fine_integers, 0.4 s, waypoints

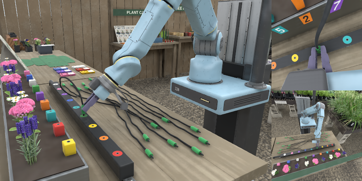R 677 99 68, 72 -11 -69, -16 -99 -1, 10. Base. Camera 886 799 352, -47 -83 -30, -87 49 0
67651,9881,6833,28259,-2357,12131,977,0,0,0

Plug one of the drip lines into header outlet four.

67664,9883,5450,28371,-2389,11931,0,-5,-32,-1
